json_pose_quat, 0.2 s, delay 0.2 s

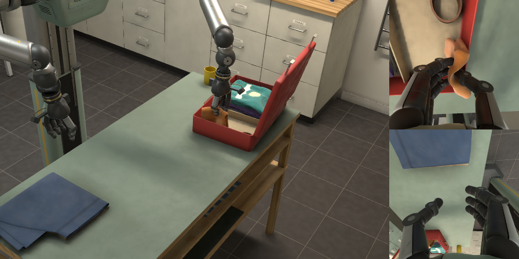R 352 -366 200, 7 14 -99, -100 -1 -7, 45, tips 0 -32 145, 23 30 146, 0 31 146, -23 31 147. L 625 190 120, 1 -11 -99, 9 -99 11, 5, tips 0 8 143, 23 -8 145, 0 -14 147, -23 -7 145. Base. Camera 1453 -1243 1190, -45 68 -58, 82 57 5
{"right": {"position": [0.352, -0.366, 0.200], "rotation": [0.072, -0.711, 0.700, 0.023], "gripper": 0.045, "thumb": [0.000, -0.032, 0.145], "index": [0.023, 0.030, 0.146], "middle": [0.000, 0.031, 0.146], "ring": [-0.023, 0.031, 0.147]}, "left": {"position": [0.625, 0.190, 0.120], "rotation": [0.057, 0.997, 0.048, 0.002], "gripper": 0.005, "thumb": [0.000, 0.008, 0.143], "index": [0.023, -0.008, 0.145], "middle": [0.000, -0.014, 0.147], "ring": [-0.023, -0.007, 0.145]}, "base": [0.000, 0.000, 0.000]}

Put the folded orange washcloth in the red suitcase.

{"right": {"position": [0.352, -0.365, 0.200], "rotation": [0.072, -0.711, 0.699, 0.022], "middle": [0.000, 0.030, 0.146], "ring": [-0.023, 0.030, 0.147]}, "left": {"position": [0.623, 0.207, 0.107], "rotation": [0.098, 0.994, 0.047, 0.003], "gripper": 0.000, "thumb": [0.000, -0.001, 0.139], "index": [0.023, -0.006, 0.144], "middle": [0.000, -0.005, 0.144], "ring": [-0.023, -0.006, 0.145]}}
